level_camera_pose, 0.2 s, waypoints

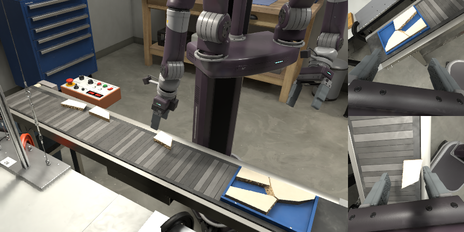R -49 599 871, -21 97 11, 42 -1 91, 65. L 420 473 790, -42 72 -55, -35 43 83, 94. Base. Camera 703, 0 55 83, 100 -1 0
R488650468479597511542499591065 L605618448458572445465543583094 B500500500

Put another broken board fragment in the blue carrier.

R476650475478597511541499591065
